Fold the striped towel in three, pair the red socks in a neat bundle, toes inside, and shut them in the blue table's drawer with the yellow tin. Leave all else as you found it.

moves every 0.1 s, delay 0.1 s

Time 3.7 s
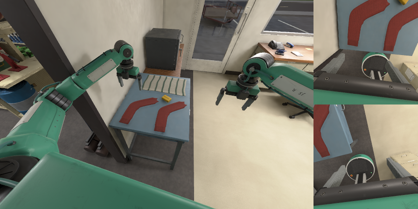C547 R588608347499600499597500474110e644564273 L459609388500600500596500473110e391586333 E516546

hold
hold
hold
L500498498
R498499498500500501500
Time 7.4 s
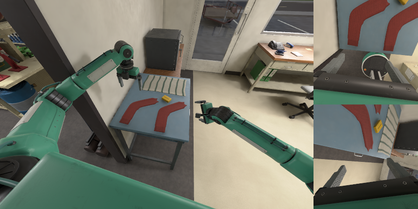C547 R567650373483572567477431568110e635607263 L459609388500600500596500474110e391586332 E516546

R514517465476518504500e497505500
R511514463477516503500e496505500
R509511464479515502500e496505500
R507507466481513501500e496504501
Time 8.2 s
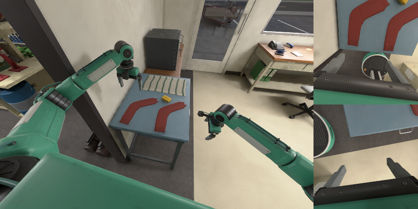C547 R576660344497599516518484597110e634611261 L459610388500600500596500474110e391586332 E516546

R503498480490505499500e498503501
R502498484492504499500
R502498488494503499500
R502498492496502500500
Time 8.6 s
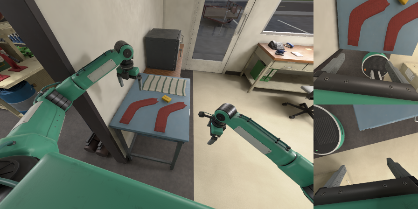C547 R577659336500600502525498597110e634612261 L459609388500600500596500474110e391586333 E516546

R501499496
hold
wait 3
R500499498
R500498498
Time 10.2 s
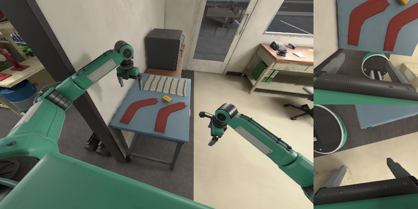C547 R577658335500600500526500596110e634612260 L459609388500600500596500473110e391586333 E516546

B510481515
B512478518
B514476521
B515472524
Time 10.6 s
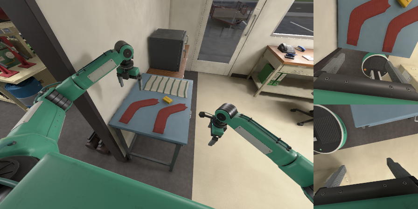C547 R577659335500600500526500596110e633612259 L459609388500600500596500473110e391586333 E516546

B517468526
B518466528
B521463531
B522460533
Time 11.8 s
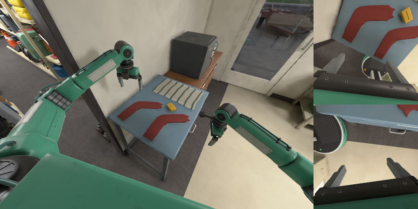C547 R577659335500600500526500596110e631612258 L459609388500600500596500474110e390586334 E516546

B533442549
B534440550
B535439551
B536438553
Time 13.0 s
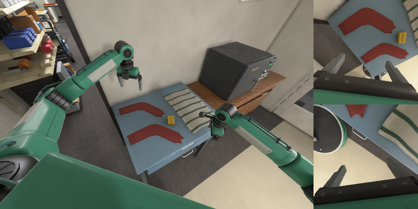C547 R577658335500600500526500596110e631612257 L459609388500600500596500474110e390586334 E516546

B537436554
B536437553
B536438552
B534440551
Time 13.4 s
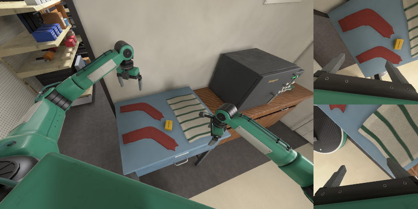C547 R577659335500600500526500596110e631612257 L459609388500600500596500474110e390586334 E516546

B534441550
B533442549
B532443548
B531446546
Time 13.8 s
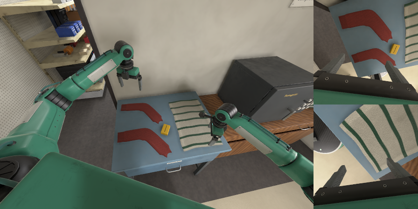C547 R577659335500600500526500596110e631612258 L459609388500600500596500474110e390586334 E516546

B530448544
B529449542
B527451541
B526454539
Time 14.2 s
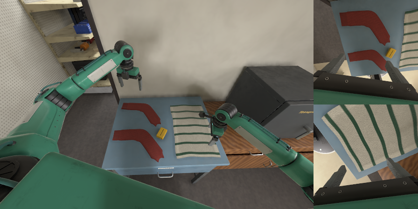C547 R577659335500600500526500596110e631612258 L459609388500600500596500474110e390586334 E516546

B524457536
B523459534
B521461532
B519465530
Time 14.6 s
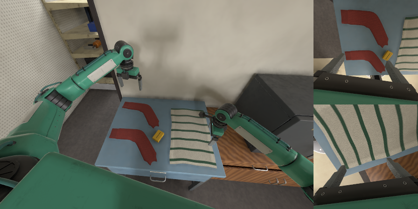C547 R577659335500600500526500596110e632612259 L459609388500600500596500474110e390586333 E516546

B518467528
B517470525
B514474522
B512477519
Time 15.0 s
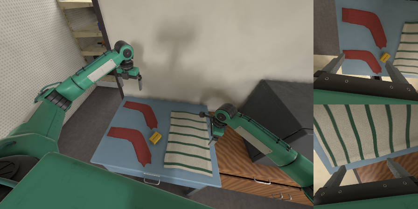C547 R577659335500600500526500596110e632612259 L459609388500600500596500474110e390586333 E516546

B511479517
B509483514
B507487511
B505490508
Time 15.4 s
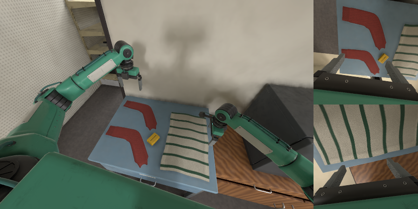C547 R577659335500600500526500596110e633612260 L459609388500600500596500474110e390586333 E516546

B504493506
hold
hold
hold
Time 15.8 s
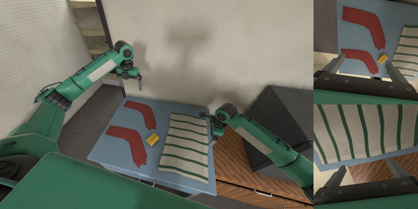C547 R577659334500600500526500596110e633612260 L459609388500600500596500474110e391586332 E516546

hold
hold
hold
E496502
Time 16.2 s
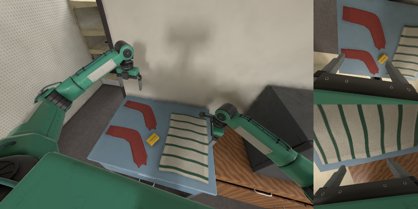C547 R577659335500600500526500596110e634612261 L459609388500600500596500473110e391586333 E516546

E478511
E454523
E438531
E442528
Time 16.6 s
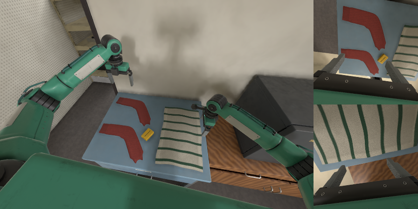C550 R565657344500600500515500599110e629611277 L441608383500600500599500485110e380585320 E510550

hold
hold
hold
hold
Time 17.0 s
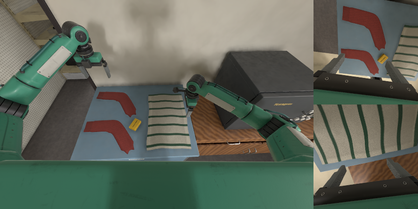C554 R545656354500600500499500600110e620609298 L417607372500600500600500501110e367584300 E500554

hold
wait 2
B502500501
B510500507
B518499513
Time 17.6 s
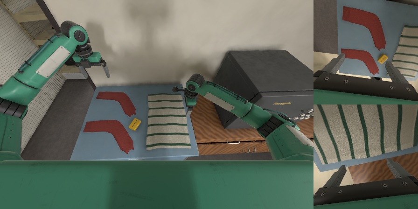C554 R545656354500600500498500600110e620609298 L417607372500600501600500501110e367584300 E500554

B520499514
B514500509
hold
hold
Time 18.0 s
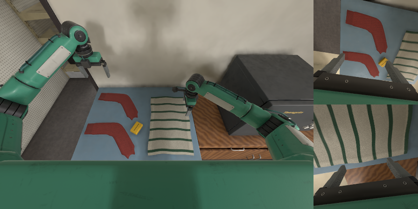C555 R545657353500600499498501600110e620609296 L417608371500600500600500501110e367583298 E500554

hold
hold
hold
hold
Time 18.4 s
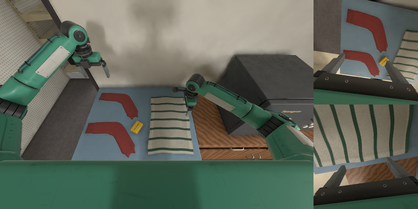C554 R545656354500600500498500600110e620609299 L417606372500600501600500501110e367584301 E500554

hold
hold
hold
R501500500500500500492 L502500499500501500496
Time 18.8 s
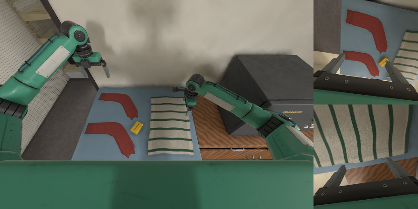C555 R545656354500600500498500600110e620609298 L417607372500600500600500501110e367584300 E500554

R501504510 L509507502500505500500e504498505
R501509522500500500480 L518515505500510500492e506493509
R503516536 L530524509500517500500e511491514
R505521549501501500481 L541533512500522500491e521502519
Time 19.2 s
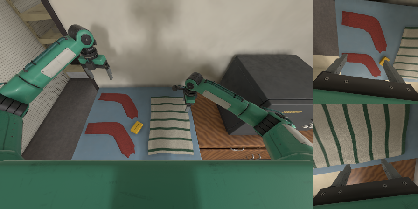C555 R545659361500600499498501600082e618609301 L422612374500600500600500490098e368582302 E500554

R505524554 L546537513500525500500e530512522
R504525555500501500482 L547539513500526500491e533515521
R504523553 L547538513501527499500
R504520548501501499496 L547539513501527499491
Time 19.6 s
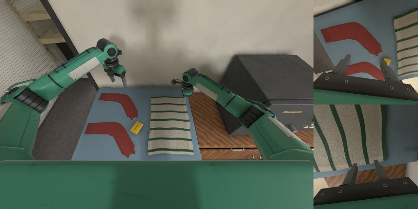C555 R546670385499600499500501600045e605609309 L442629380500600500588500453080e379585310 E500554

R503514534 L547539513501526500500
R502508518 L546538512500526500491
R501502508 L547538512500527499500
L548539513501527499491
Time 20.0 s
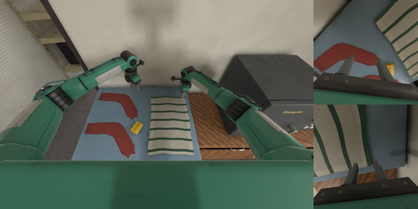C555 R547676398500600499501501600040e592607316 L463647387500600499562499421062e397592318 E500554

L547538514501526500500
L547539514501526500491
L545538513501525499500
L543536512501524499496
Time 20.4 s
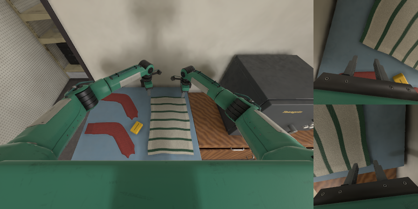C555 R547676398500600500501500600040e591607317 L483665394500600499526499403044e420596324 E500554

L534528509501520500500
L522518505501513500500
L510508502501506499500
hold
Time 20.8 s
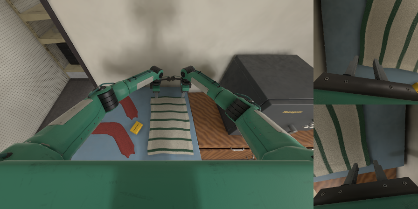C555 R547676398500600500501500600040e591607317 L496676398500600500500500400040e441598325 E500554

hold
hold
L499499499500500500500
hold
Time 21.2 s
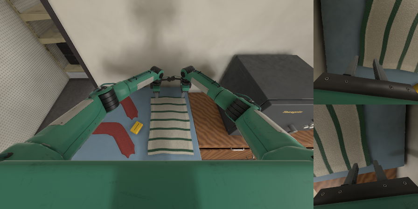C555 R547676398500600500501500600040e591607317 L496676398500600500499500400040e443599325 E500554

R497503498 L499502499
R493510497501501500500 L498509499500501500500
R491516497 L498516499
R492519497500501500500 L498520498500501501500
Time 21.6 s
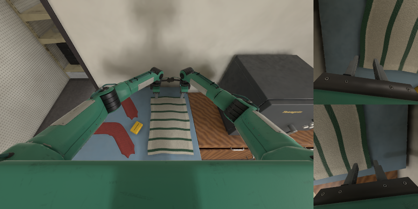C555 R545679398500600500502500600040e590608317 L496679399500600500498500400040e444599324 E500554

R495518497 L497518498
R496514498 L499513498
R498509498 L499508498
R499505498 L499505497
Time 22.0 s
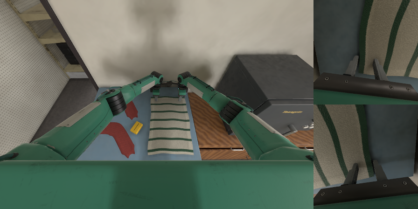C555 R543687397500600500502500600040e586611316 L496687399499600500498500400040e451601322 E500554

R500503498
R500503499 L498502498
hold
hold
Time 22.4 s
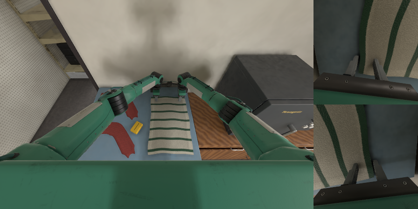C555 R543687398500600500502500600041e585611317 L496687399499600500498500400040e453601323 E500554

R500502499
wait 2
R500502497501500500486 L498502496501500500490
R500502494 L498502494501501499490
R500501493501501500490 L498502493501501499490
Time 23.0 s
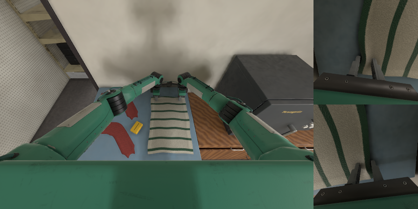C555 R543687397500600500502500600026e585611317 L496687399500600500497500400030e451601323 E500554

R500502492500501500490 L498502491500500500490
R500502492500500500491 L498502491500499500490
R500502492500500499492 L499502491500500500490
R500502493 L498502493500500500495
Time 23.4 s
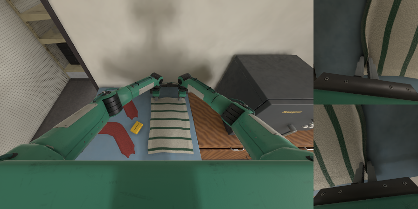C555 R543687395500600501503499600007e588612315 L496687396500600500497500400009e446603322 E500554

R500502496500500500495 L498502495
hold
R500502498
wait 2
R500496497 L499496497
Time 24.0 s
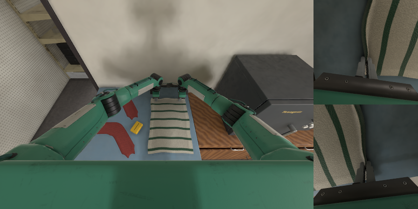C555 R543687394500600501503499600004e589613314 L495687395500600500497500400005e444604322 E500554

R500490495 L499490495
R500480491 L498479490
R499471486 L497471485
R498468478 L497469478
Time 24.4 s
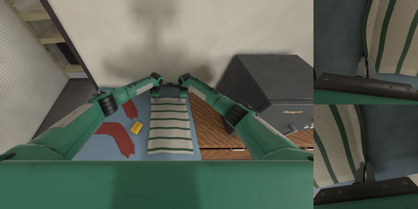C555 R543683391500600501503499600004e593612312 L495683392500600500497500400005e438604322 E500554

R498471471 L497471471
R498475464 L497474464
R498480459 L497479459e472500496
R498486455 L497486454
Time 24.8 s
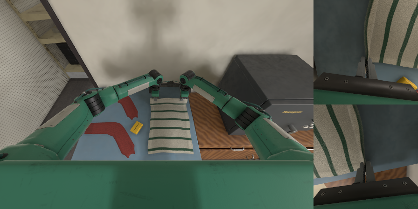C555 R543671379500600501503499600004e604612308 L495670381500600501497501400005e424604321 E500554

R497492452 L497493451
R497501452 L497502451
R498509453 L497509453
R498517459 L498516459
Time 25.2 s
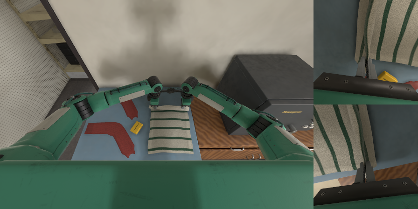C555 R542667359500600501503499600004e614615299 L494667361500600501497501400005e412607317 E500554

R498522465 L498521466
R499526473 L498526473
R499527481 L498527481
R499522490 L499522489
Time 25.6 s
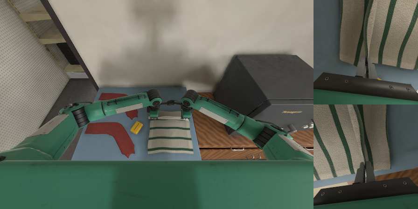C555 R542677344500600501503499600004e618619290 L494676346500600500497500400005e408613311 E500554

R500515495 L499515495
R500507498 L499507498
hold
hold
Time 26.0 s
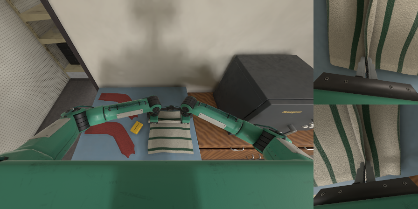C555 R542684342500600500503500600004e618622288 L494683343500600500497500400005e408617309 E500554

R500500499
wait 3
L499498498
hold
hold
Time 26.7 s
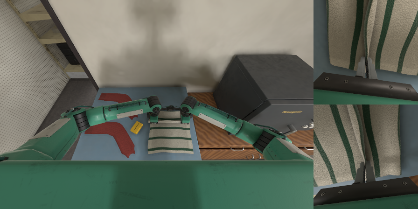C555 R542684341500600500503500600004e618622288 L494683343500600500497500400005e408617309 E500554

hold
R500500498500500500510 L499499498500500500510
R500499496500500500535 L499499496500500500535
R500497493e502497501 L499497494e499497502
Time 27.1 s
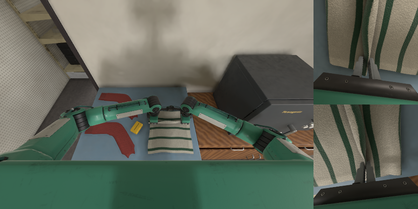C555 R542684341500600500503500600015e618622287 L494683342500600500497500400026e408617309 E500554

R499494491500500500524 L499494492501500500514
R499485490 L499486489
R498478486 L499478485500500500500
R499476478 L500475478
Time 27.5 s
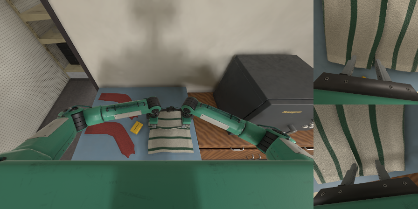C555 R542679337500600500503500600050e620620287 L494679338500600501497501400050e406616309 E500554

R502480467500499500495 L500479468500500500495
R504490453 L500490453500499501500
R506501442500499499497 L501502442500499501496
R506506438 L501507438500499500500
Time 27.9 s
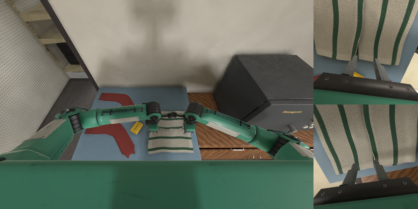C555 R543673320500600501502499600042e626618281 L494673321500600501498501400041e403616307 E500554

R505507441499499500500 L501507440
R504505454 L501506452499499500500
R503503470499499500500 L501504468
R501502485 L500502484
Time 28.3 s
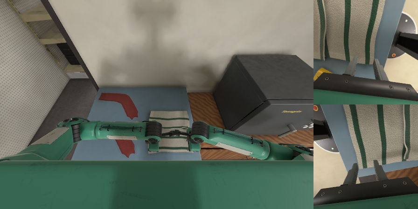C554 R546676299500600500501500600042e634618270 L495676299500600501499501400042e403624300 E500554

hold
L499499499500500500500
hold
hold
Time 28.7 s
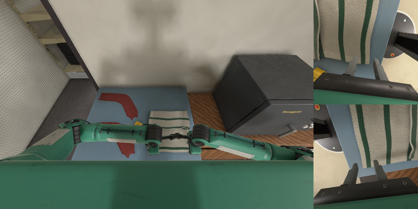C555 R546676296500600500500500600042e635618267 L495676296500600500500500400042e403626298 E500554

hold
R500503500 L500504500
R500511501 L501511501
R500517501 L501517501
R501520500 L501521501
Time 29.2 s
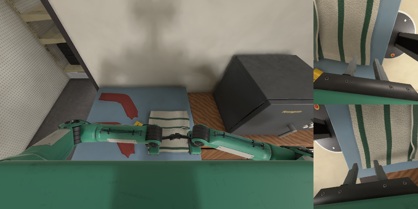C555 R546679296500600500500500600042e634618267 L496678297500600500499500400042e404626298 E500554

R500518500501500500500 L501519500
R500514500 L500514499
R499509500 L500509499
R500505499 L499505499
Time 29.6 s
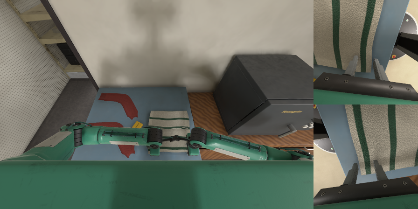C555 R547686297500600500500500600042e633620265 L496686297500600500499500400042e404628296 E500554

R500503499500500500497 L499502499500500500497
hold
hold
L499501499500500500509
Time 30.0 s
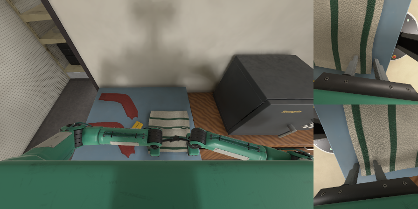C554 R547687297500600501500499600039e634620265 L496688297500600500499500400042e404628296 E500554

hold
hold
hold
hold
R500502499499500499490 L499501501499500500490
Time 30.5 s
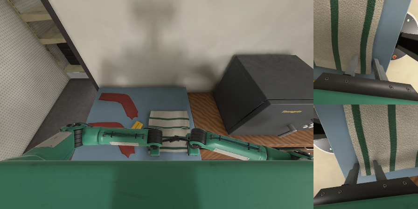C554 R547687297500600501500499600039e634620265 L496688297500600501499501400041e404628296 E500554

R500502502498500499490 L500502503499500499490
R500502504497500500490 L500502505499499499490
R500502505498500500490 L499502505499499500490
R500502505499500500490 L499502507499500500490
